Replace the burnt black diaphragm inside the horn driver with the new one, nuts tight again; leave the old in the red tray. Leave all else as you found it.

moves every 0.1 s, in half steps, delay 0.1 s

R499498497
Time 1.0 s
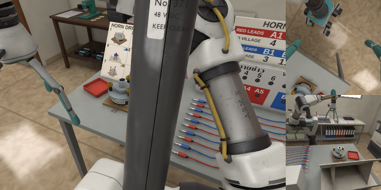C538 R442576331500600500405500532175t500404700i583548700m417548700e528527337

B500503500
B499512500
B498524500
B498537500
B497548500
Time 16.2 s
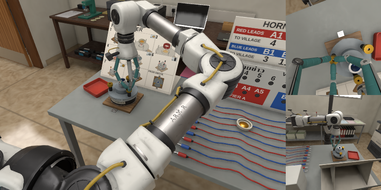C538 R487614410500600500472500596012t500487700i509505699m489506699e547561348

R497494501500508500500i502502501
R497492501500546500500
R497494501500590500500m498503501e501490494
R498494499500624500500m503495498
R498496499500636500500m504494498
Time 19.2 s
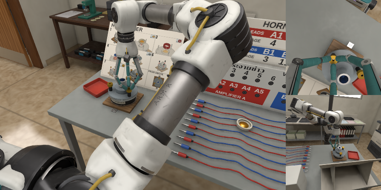C538 R487614411500600500420500560013t500487700i511507700m488507700e537530337

R498510499500542500500
R498512499500468500500
R498508499500412500500
R498506499500374500500e524538514
R498506499500362500500i502499501m501502501
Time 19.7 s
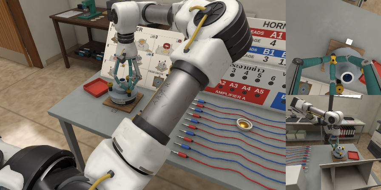C538 R487614411500600500406500534012t500487700i510507699m488504699e538533338

R498506499500358500500m501503501
R498506499498356499500
R498506499498356499500m501504501e517538515
R499506497498356499500i502499501m500505501
R499506497500356500500
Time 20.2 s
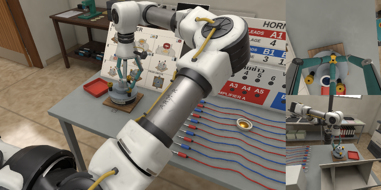C538 R487614411500600500417500444012t500487700i510507699m490504699e542540340

R499506497500356500500i502499502m499505502
R498506499501358498500i503499502e514534511
R498506499501358498500m499505502
R498506499500358500500
R500508500500356500500i503498501m499501500e511532509
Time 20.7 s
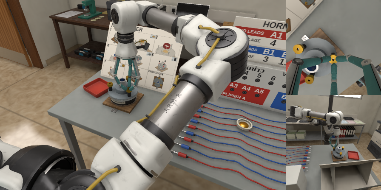C538 R487614410500600500507500400014t500487700i510507699m489510701e544546343

R500508500500356500500m499497499e511530509
R500506500500356500500i503497501m500497499e509528508
R497506501500356500500i504497502
R497506501499356502500
R497506501499358502500
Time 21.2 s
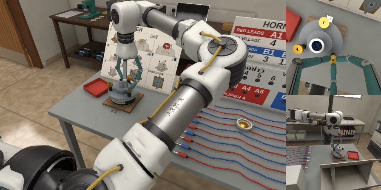C538 R488614411501600500590499456013t500487700i510508699m489507700e546551345

R497506501499358502500i505496502e509532508
R497506501500358500500
R497506498500356500500i505496502
R497506498500356500500e505524508
R497506498498356499500i506496502
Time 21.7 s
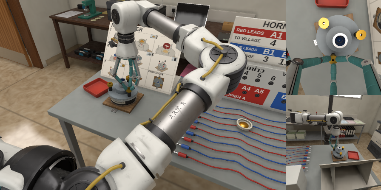C538 R488614411500600501577499564013t500487700i510507699m489507700e547556346

R495506497498356499500i506496502
R495506497498356499500
R497506498497356501500i506496502e506526506
R497506498498364499500i507496502
R498506496498404499500
